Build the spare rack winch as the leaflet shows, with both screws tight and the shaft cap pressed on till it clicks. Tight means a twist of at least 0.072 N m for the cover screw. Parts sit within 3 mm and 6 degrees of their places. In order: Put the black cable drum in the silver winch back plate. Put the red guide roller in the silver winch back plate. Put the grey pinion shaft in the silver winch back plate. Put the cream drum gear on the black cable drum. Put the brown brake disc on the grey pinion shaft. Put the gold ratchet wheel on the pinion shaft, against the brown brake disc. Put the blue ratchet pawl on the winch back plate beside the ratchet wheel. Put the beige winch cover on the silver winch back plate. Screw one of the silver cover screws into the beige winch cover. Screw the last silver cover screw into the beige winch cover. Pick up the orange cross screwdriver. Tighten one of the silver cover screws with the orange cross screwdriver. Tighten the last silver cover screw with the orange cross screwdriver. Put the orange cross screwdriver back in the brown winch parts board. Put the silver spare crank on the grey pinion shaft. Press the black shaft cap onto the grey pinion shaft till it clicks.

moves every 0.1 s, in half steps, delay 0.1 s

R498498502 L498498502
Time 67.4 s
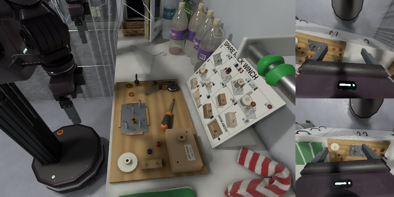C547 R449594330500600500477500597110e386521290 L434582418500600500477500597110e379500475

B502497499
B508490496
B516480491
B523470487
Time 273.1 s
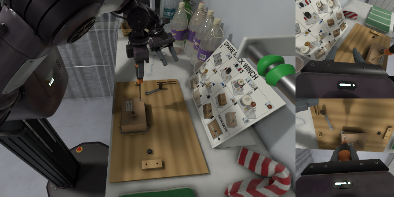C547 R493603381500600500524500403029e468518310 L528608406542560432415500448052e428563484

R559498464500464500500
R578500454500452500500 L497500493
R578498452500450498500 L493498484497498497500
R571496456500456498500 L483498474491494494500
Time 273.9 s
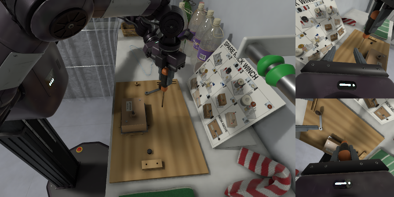C547 R517602367500600500569500428029e467516309 L522608397551548429418501442058e421567486

L455496427467486472500
L457496433469486475500
L467498446476488478500
L476498458483492484500
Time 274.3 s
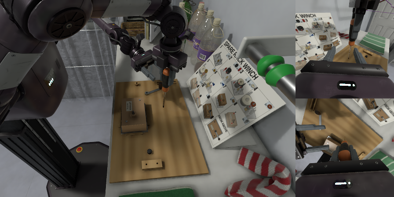C547 R518602367500600501570500429029e467517309 L513607381566519427426500433058e418573486

L491498467490496490500
L504500470495498495500
L519500469e545512481
L528498465
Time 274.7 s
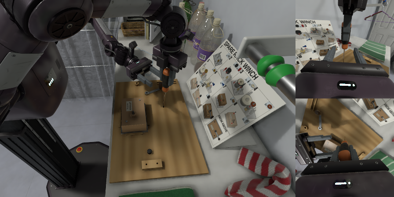C547 R518602367500600501570500429029e467517309 L511607374570507429429500430058e424579484

L532498466
L527498469
L518498475
L510498484
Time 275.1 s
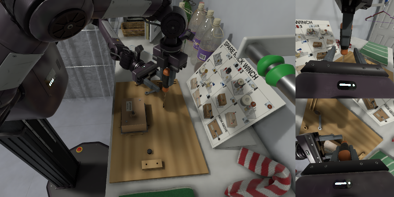C547 R518602367500600501570500429029e467517309 L518608367570507429429500430058e433581480

R497498497 L504498493
L501498496500498500460
L498500498500500500460
L498500498500500500460
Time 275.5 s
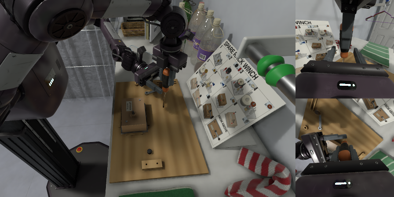C547 R518602367500600501570500429029e467517309 L520607365570507429429500429058e436582478

hold
L497498497500500498460
L497498497500500498460
hold
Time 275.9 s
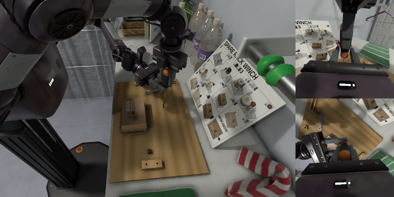C547 R518602367500600500570500429029e467517309 L520607365570506429429500429028e436582478

hold
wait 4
R498498500500500500523
hold
hold
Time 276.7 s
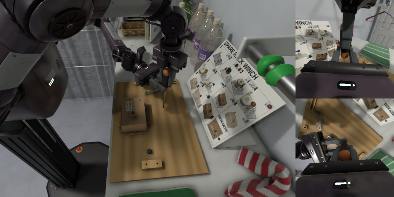C547 R518602367500600500570500429029e466517309 L520607365571506429429500429028e436582478

hold
hold
hold
R497494497
R497486497
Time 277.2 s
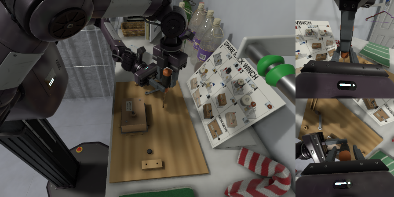C547 R518602367500600500570500429052e466517309 L520608365570506429429500429028e436582478

R497468497
R497448497
R497438497
R497440497
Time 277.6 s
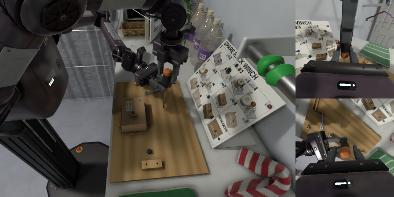C547 R518595367500600500570500429052e464514310 L520608365570506429429500429028e436582478

R498454491500504500500
R500472484500510500500 L498500498500502502500
R499486465500526500500 L499500496503506505500
R498494442500544500500 L499500494510512508500
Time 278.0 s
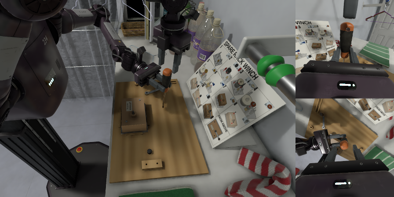C547 R518585366500600500568500426052e460510312 L520608365570506429429500430028e436582478

R498498424500560500500 L500504490521522515500
R498500414500570500500e499498438 L501510488532532523500
R498500407500576500500e490494441 L500512490545538528500
R498500407500576500500e491500439 L497514495557542531500
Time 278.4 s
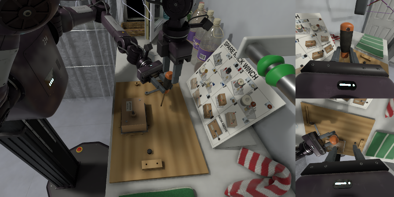C547 R518585351500600500530500405052e460510298 L520609363556525421418500443028e438575478

R498502407500576500500e488500444 L498514500565544531500
R498510405500576502500e490504444 L500514502568546525500
R498520405500578500500e497518438 L500516502572546518500
R498536407500578500500e502530433 L501522504573546512500e580396358
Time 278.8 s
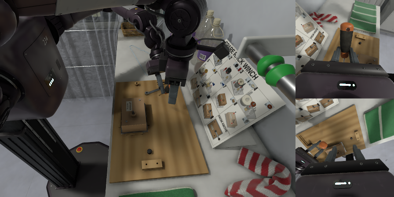C547 R519586330500600500471500404052e457510284 L520613363519569431404500473028e454557466

R496550407500576502500e506536436 L503534507571546505500e563408342
R497558409500574500500e503540437 L506548510568546498500
R498562418498570500500 L508562510561542495500
R497560430498562500500 L508570508547538492500
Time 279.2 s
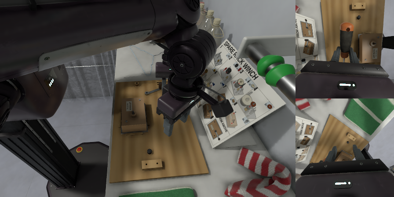C547 R519596310500600501423500437052e456517267 L522620365498596473400500508028e468538434

R497554448500548500500 L508576508530532492500
R497548467500534500500 L505578507516522493500
R498538481498520500500 L501574504507514495500
R497526493498508500500 L499568504
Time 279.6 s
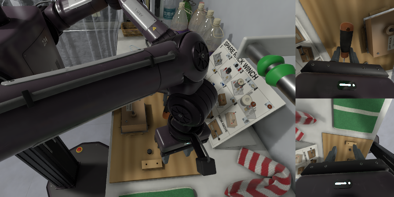C547 R519609297500600501404500471052e456526257 L524636366499600499405500531028e472540416

R496514499500502500500 L498560502500502500500
L496550501
R498500502 L496538501
L496526501
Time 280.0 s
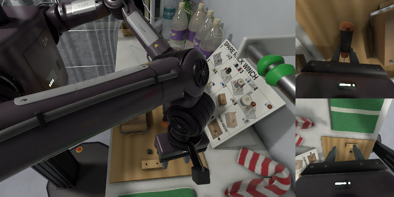C547 R519613295500600500403500474052e456528256 L524650366500600500406500534028e474548413

R498498502 L498516502
hold
L498500502500500500516
hold
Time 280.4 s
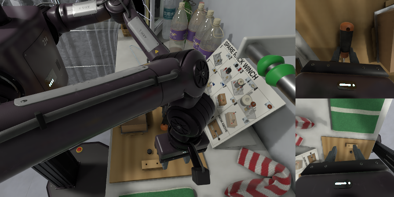C547 R519613295500600500403500474052e457528256 L524655366500600500406500534028e475551413

hold
hold
hold
hold
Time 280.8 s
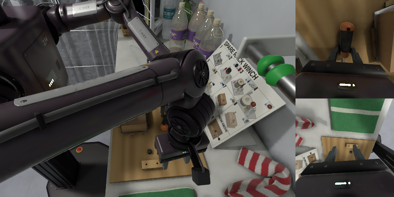C547 R519613295500600500403500474052e457528256 L524655366500600500406499534044e475551413

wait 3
L497500503
R497498505 L497498505
R496496507 L496498507
hold
hold
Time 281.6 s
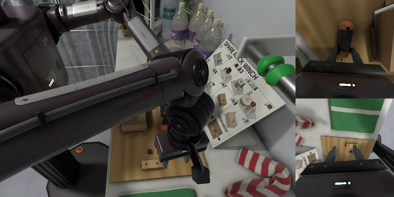C547 R519613296500600500403500474052e457528256 L524655367500600500406499534044e475551413

hold
L498490500
L498480502
L496458501
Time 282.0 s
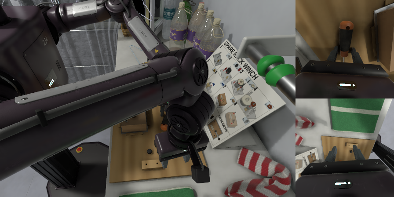C547 R519613296500600500403500474052e457527256 L524654367500600500406500534044e474550413

L495440503498498498489
L495438505498496498500
L492448510500488500500
L486468517500468502500
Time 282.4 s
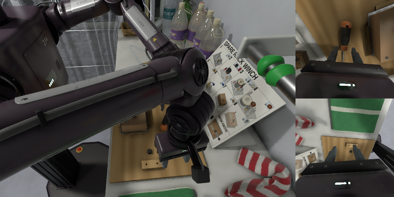C547 R519613296500600500403500474052e457527256 L524643367501600500405501532043e473543416

L479486530500448502500
L473496541500430500500
L469498548500418500500
L466498552500412500500
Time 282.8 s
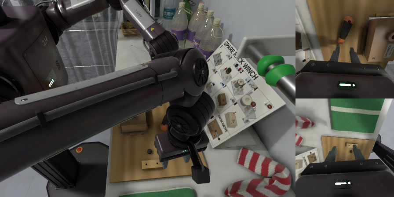C547 R519613296500600500403500474052e457527257 L520639373500600500400500495033e471542425

L464500552500410500500
L465500550500410500500
L465500550500410500500e481498549
L466498552500410500500e478492546
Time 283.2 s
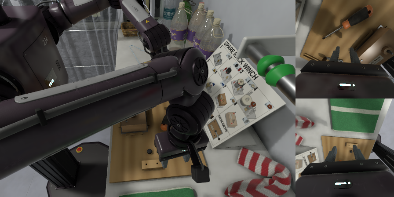C547 R519613296500600500403500474052e457528256 L513639384501600500426500433033e469546440

L466498552500410500500e477502550
R498500502 L465500550498410502500e474498545
L465500550498412502500e472498543
L469498547500420500500
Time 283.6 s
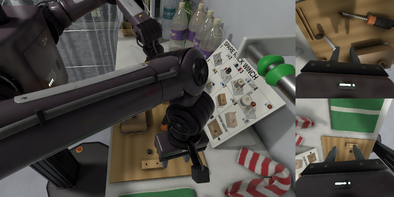C547 R519613296500600500403500474052e457528256 L505639395501600500487500401033e462545451

L473498541500428500500e479504532
L479500528500446502500e484492517
L486500517500466500500e490492508
L492498508502484500500
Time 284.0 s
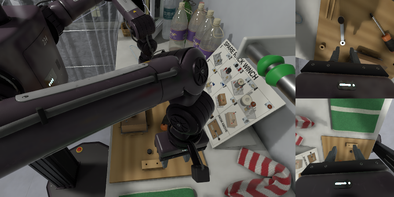C547 R519613296500600500403500474052e457528256 L500639404500600499539499408033e457544459

L495498505502494500500
hold
hold
hold
hold
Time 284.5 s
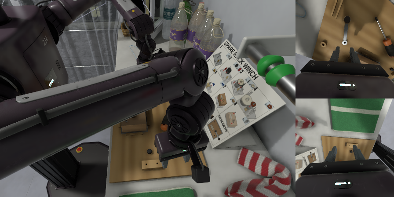C547 R519613296500600500403500474052e457528257 L499639405500600500547500412033e456544460

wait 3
L498500500
hold
hold
L498498500
hold
L498500500
L500506502
L499514504
L499526504
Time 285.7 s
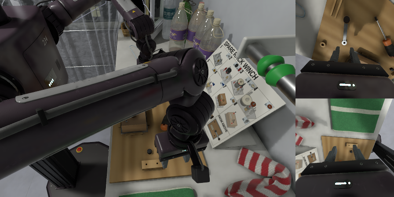C547 R519613296500600500403500474052e457528256 L499639405500600500547500411033e456544460

L502540502498502500500
L500546500
L498546502500500500500
L498538502
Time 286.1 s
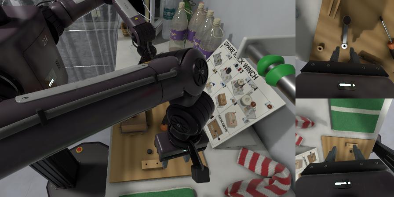C547 R519613296500600500403500474052e457528256 L500648405500600499546499411033e458549459

L498530500500500500500
L498520500
L498508502500500500467
L498502502
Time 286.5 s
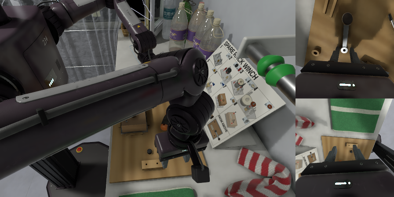C547 R519613296500600500403500474052e457528256 L500655405500600500546500411033e460552458

hold
hold
hold
hold
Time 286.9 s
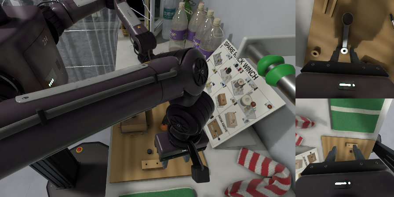C547 R519613296500600500403500474052e457528256 L500655405500600500546500411024e460553458

hold
L498490502
L498480502
L496458499500502500500
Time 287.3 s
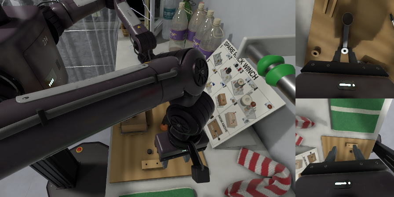C547 R519613296500600500403500474052e457528256 L500655405500600500546500411022e460552458

L495434493500506500500e493464496
L492420482500522500500e492452492
L487422466500542500500
L482436449500562500500
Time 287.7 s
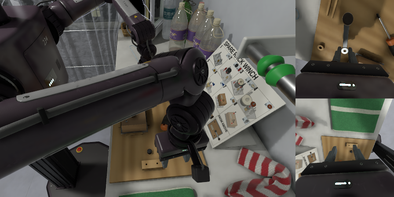C547 R519613296500600500403500474052e457528256 L499642403500600499538499408022e457545459

L479454436500578500500
L476476431500586500500
L475490429500588500500e522478447
L473496427498588498500e521478441
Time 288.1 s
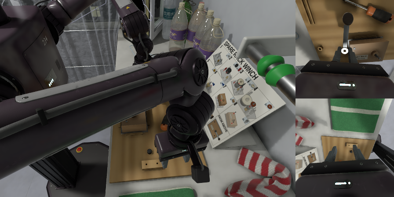C547 R519613296500600500403500474052e457528257 L495632390499600500483500401022e460538451

L473498427498588500500e519480441
L475498429498590500500
L476498431498588500500
L477498436498580500500
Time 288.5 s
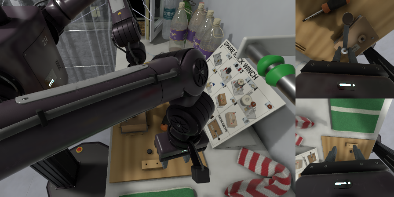C547 R519613296500600500403500474052e457528257 L490631373500600500424500435022e464533438

L480498442500570498500
L484498460500552498500
L489498475498534500500
L492498488498518502500
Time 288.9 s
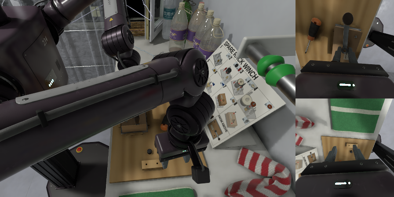C547 R519613296500600500403500474052e457528257 L486631361500600501401500483022e466530426

hold
hold
hold
hold
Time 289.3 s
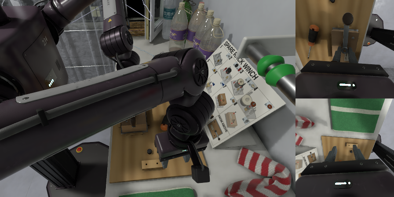C547 R519613296500600500403500474052e457528257 L485631359499600500400499491022e466530425

hold
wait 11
L497500503
L497504503500502498500
L500508502
